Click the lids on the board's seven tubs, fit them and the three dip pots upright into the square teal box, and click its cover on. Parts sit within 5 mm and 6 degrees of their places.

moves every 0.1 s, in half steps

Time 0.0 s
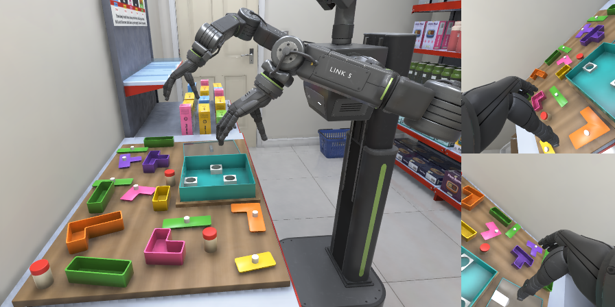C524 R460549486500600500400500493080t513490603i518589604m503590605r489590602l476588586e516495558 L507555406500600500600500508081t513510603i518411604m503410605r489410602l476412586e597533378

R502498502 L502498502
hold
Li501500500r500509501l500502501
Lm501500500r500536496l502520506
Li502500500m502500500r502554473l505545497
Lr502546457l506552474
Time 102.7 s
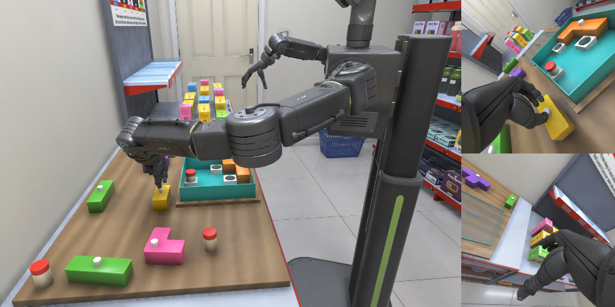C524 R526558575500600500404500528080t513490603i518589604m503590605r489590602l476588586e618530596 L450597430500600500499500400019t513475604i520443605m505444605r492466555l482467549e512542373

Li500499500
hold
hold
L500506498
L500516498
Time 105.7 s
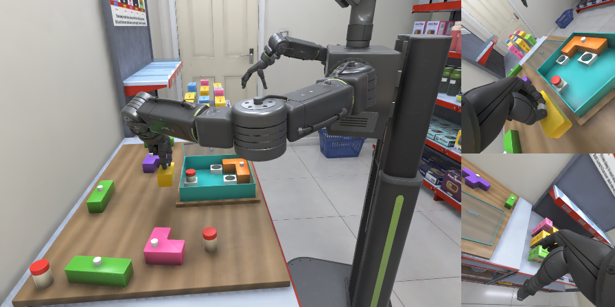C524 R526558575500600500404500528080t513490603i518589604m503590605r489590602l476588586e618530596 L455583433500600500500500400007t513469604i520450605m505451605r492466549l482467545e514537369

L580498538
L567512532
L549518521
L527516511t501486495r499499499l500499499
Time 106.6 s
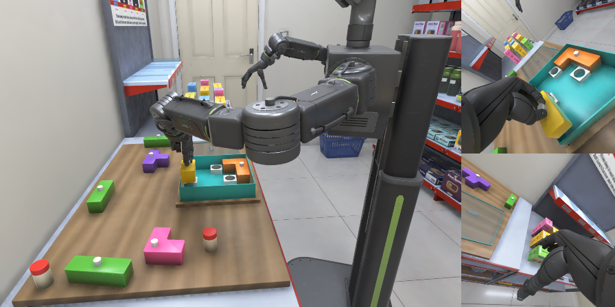C524 R526558575500600500404500528080t513490603i518589604m503590605r489590602l476588586e617530596 L468585439500600500500500400007t513469604i520450605m505451605r491465547l482465543e518537364

L504500499503502504500
L508504499505502505500
L508508499505502505500
L506510497
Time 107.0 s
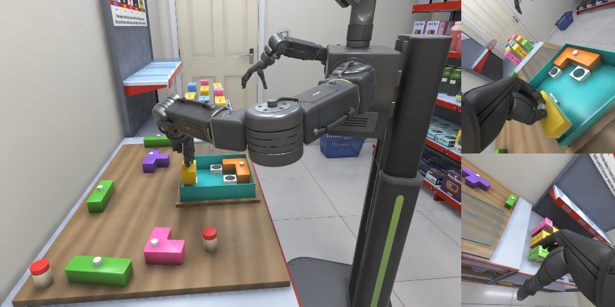C524 R526558575500600500404500528080t513490603i518589604m503590605r489590602l476588586e618530596 L469586439498600502499502400007t513469604i520450605m505451605r491465547l482465543e519537363

L502512498
L502512500
L502512500
L502512500
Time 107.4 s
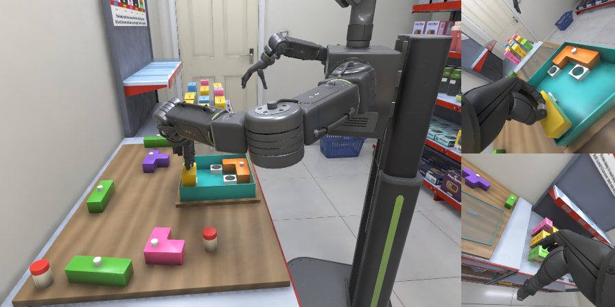C524 R526558575500600500404500528080t513490603i518589604m503590605r489590602l476588586e618530596 L469588439498600502499502400007t513469604i520450605m505451605r491465547l482465543e520538363

L500514498
L499514496
L499512496
L499512496
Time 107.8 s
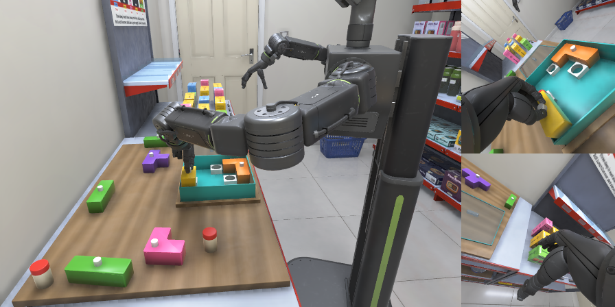C524 R526558575500600500404500528080t513490603i518589604m503590605r489590602l476588586e618530596 L469591439498600502499502400007t513469604i520450605m505451605r491465547l482465543e520539364

L502512498
L502514498
L502514500
L502514498
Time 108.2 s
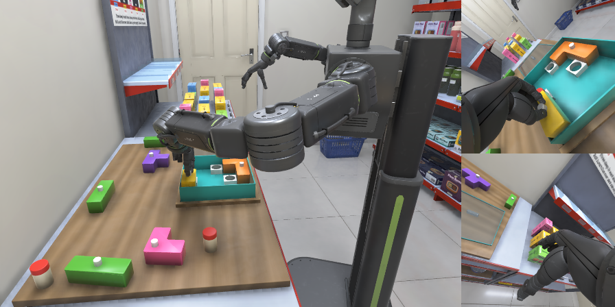C524 R526558575500600500404500528080t513490603i518589604m503590605r489590602l476588586e618530596 L468593439498600502499502400007t513469604i520450605m505451605r491465547l482465543e520539364

L502512498t500487495i498509497r500499500
L502512498
L502512500
L502514500
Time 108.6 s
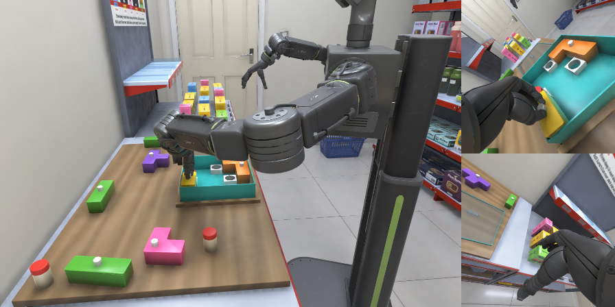C524 R526558575500600500404500528080t513490603i518589604m503590605r489590602l476588586e618530596 L468595438498600502499502400007t512470604i520450605m504451605r491464547l482465543e520540364

L502514500
L502514500
L502512500
L502512500
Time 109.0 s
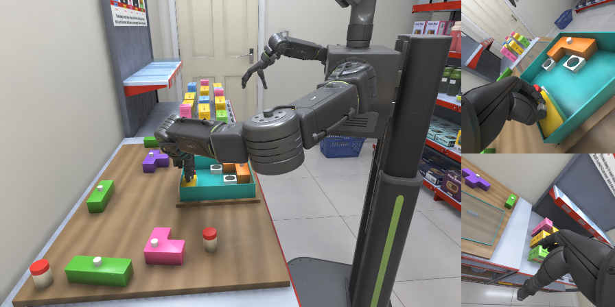C524 R526558575500600500404500528080t513490603i518589604m503590605r489590602l476588586e618530596 L468598438498600502499502400007t512470604i520450605m504451605r491464547l482465543e519541364

L502512502
L502514502
L502514500
L502512500
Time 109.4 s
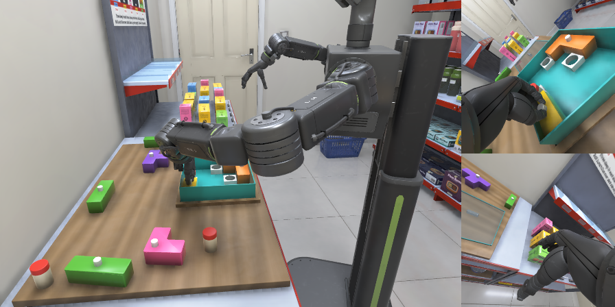C524 R526558575500600500404500528080t513490603i518589604m503590605r489590602l476588586e618530596 L468600439498600502499502400007t512470604i520450605m504451605r491464547l482465543e519542365

L502508500
hold
hold
L502498498
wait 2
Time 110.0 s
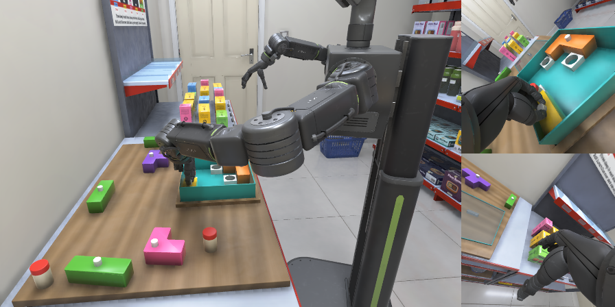C524 R526558575500600500404500528080t513490603i518589604m503590605r489590602l476588586e617530596 L469601439498600502499502400007t512470604i520451605m504451605r491464547l482465543e519542365

L502500500
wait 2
Lt501492497i499505498m500504498
Lt500499500i500501500m500501500
Lt500501500i500499500m500499500
Lt500501500i500498500m500498500
Lt500502500i500497500m500497500
Lt500502500i500497500m500497500
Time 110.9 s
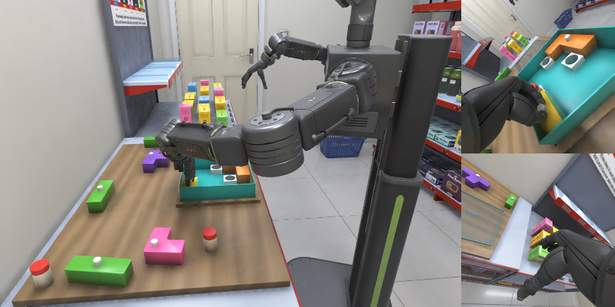C524 R526558575500600500404500528080t513490603i518589604m503590605r489590602l476588586e617530596 L469601439498600502499502400011t511472604i520448605m504449605r491464547l482465543e519542365

Lt500504500i500496500m500496500
Li500498500
Lt500504500m500499500
hold
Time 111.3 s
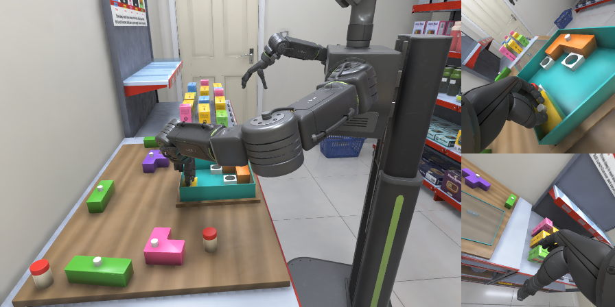C524 R526558575500600500404500528080t513490603i518589604m503590605r489590602l476588586e617530596 L469601439498600502499502400018t511476604i520445605m504445605r491464547l482465543e519542365

L500492498
L502480498
L501468496t501503500i500497500m500497500r500500501l500501502
L500464490t501502500r500503503l501502503
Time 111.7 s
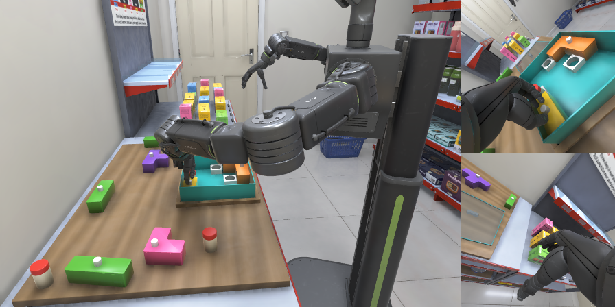C524 R526558575500600500404500528080t513490603i518589604m503590605r489590602l476588586e617530596 L468597438498600502499502400021t512478604i520444605m504445605r491464548l482466544e519541364

L497464474500496500500m501497500r500502505l500501503
L493464450500490500500r500501503
L490470425498484500500r500500502l500500501
L487480399498480498500r500500502l500500501
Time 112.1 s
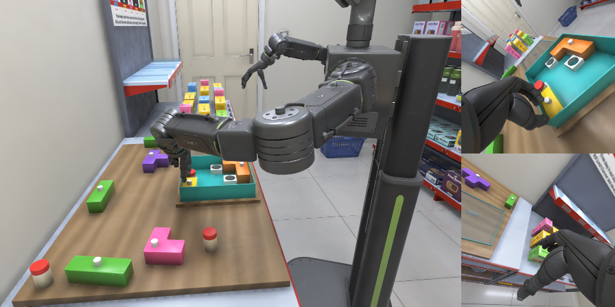C524 R526558575500600500404500528080t513490603i518589604m503590605r489590602l476588586e618530596 L467592430497600502505502400024t512479604i520442605m505443605r492466552l482466546e523539361

L484490381498478498500l500500501
L482496373500476498500l500500501
L480500370500474498500r500500502l500500501
L480500370498474498500l500500501
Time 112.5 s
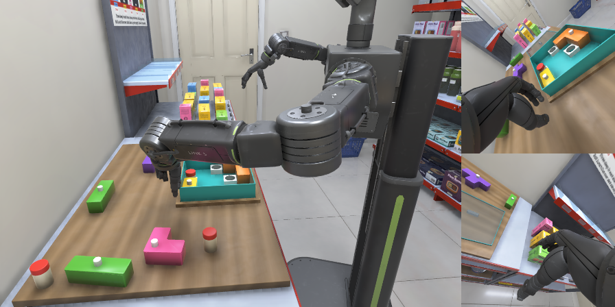C524 R526558575500600500404500528080t513490603i518589604m503590605r489590602l476588586e618530596 L464591408499600501519502402024t512479604i520442605m505443605r492466554l481466548e531537354

L482500369498474498500r500500502l501500501
L482500369498474498500l501501502
L482504373498476498500
L484514383498478498500l500500501
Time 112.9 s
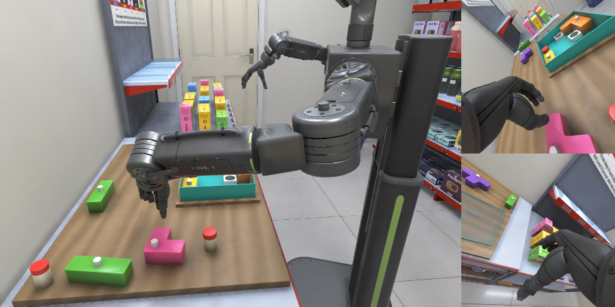C524 R526558575500600500404500528080t513490603i518589604m503590605r489590602l476588586e617530596 L460592386500600500533501406024t512479604i520442605m505443605r492466555l482467549e537535351

L486522403498480498500l500500501
L491526430498486500500
L494524456498490500500
hold
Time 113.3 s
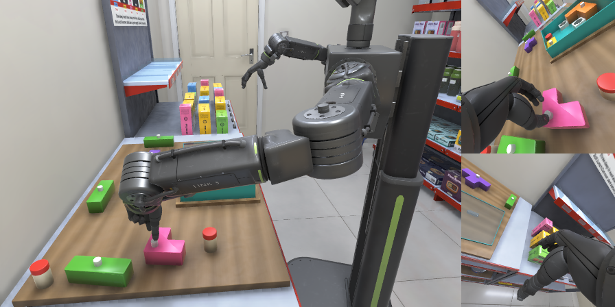C524 R526558575500600500404500528080t513490603i518589604m503590605r489590602l476588586e617530596 L458596375500600500541500409024t512479604i520442605m505443605r492466555l482467550e537536351

L500506492
hold
hold
hold
L502508498
